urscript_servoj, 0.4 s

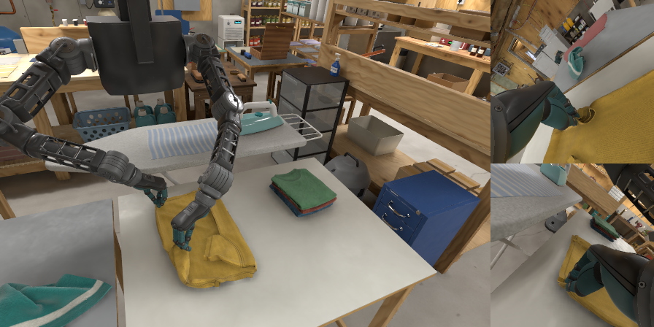R joints 54 47 -83 104 85 -45 -39, 434 -77 31, 0 3 -100, 8 100 3, 0, tips 15 40 124, 21 49 125, 3 47 125, -12 47 122. L joints 60 4 -64 41 89 -44 -65, 683 -50 57, 21 -13 -97, -22 96 -18, 0, tips 13 -44 124, 22 -52 126, 5 -48 125, -12 -47 121. Torso joints 379. Base. Camera 1238 -170 740, -72 40 -57, 45 89 5
servoj([0.9430, 0.8187, -1.4412, 1.8128, 1.4920, -0.7781, -0.6770]) # right
rq_move(255) # right
set_thumb([0.015, 0.040, 0.124]) # right
set_index([0.021, 0.049, 0.125]) # right
set_middle([0.003, 0.047, 0.125]) # right
set_ring([-0.012, 0.047, 0.122]) # right
servoj([1.0425, 0.0723, -1.1114, 0.7163, 1.5513, -0.7724, -1.1279]) # left
rq_move(255) # left
set_thumb([0.013, -0.044, 0.124]) # left
set_index([0.022, -0.052, 0.126]) # left
set_middle([0.005, -0.048, 0.125]) # left
set_ring([-0.012, -0.047, 0.121]) # left
set_torso([0.379])
set_base([0.000, 0.000, 0.0000])

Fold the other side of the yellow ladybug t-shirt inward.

servoj([0.9947, 0.7998, -1.4768, 1.8248, 1.4635, -0.8070, -0.6181]) # right
set_thumb([0.021, 0.080, 0.101]) # right
set_index([0.018, 0.024, 0.112]) # right
set_middle([0.006, 0.035, 0.118]) # right
set_ring([-0.012, 0.048, 0.122]) # right
servoj([1.0646, 0.1012, -1.1474, 0.7545, 1.5793, -0.7673, -1.1326]) # left
set_thumb([0.021, -0.083, 0.101]) # left
set_index([0.018, -0.026, 0.113]) # left
set_middle([0.005, -0.038, 0.119]) # left
set_base([0.000, 0.000, -0.0005])
